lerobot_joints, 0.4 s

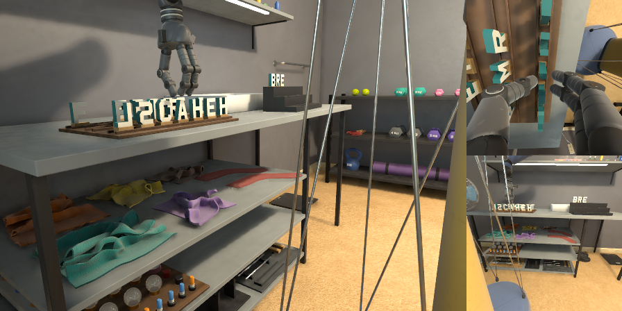R joints 82 13 -111 105 -71 -10 -3, 584 69 910, -5 -1 -100, -100 -7 5, 24, tips 0 -24 177, 15 23 178, -15 22 178. Torso joints 903. Base. Camera -118 645 906, 64 -74 -21, -76 -65 -2
{"j1.pos": 82.0, "j2.pos": 12.7, "j3.pos": -110.8, "j4.pos": 104.8, "j5.pos": -70.7, "j6.pos": -10.4, "j7.pos": -3.0, "grip.pos": 16, "thumb_x.pos": 0.0, "thumb_y.pos": -24.3, "thumb_z.pos": 176.6, "index_x.pos": 15.2, "index_y.pos": 22.6, "index_z.pos": 178.1, "middle_x.pos": -15.2, "middle_y.pos": 22.3, "middle_z.pos": 178.3, "t1.pos": 902.9, "forward.pos": 0.0, "left.pos": 0.0, "turn_left.pos": 0.0}

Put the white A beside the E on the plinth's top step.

{"j1.pos": 80.3, "j2.pos": 12.7, "j3.pos": -111.6, "j4.pos": 102.9, "j5.pos": -69.5, "j6.pos": -11.6, "j7.pos": -4.3, "grip.pos": 16, "thumb_x.pos": 0.0, "thumb_y.pos": -24.5, "thumb_z.pos": 176.6, "index_x.pos": 15.2, "index_y.pos": 22.1, "index_z.pos": 178.1, "middle_x.pos": -15.2, "middle_y.pos": 22.4, "middle_z.pos": 178.3, "t1.pos": 902.9, "forward.pos": 0.0, "left.pos": -0.1, "turn_left.pos": 0.0}
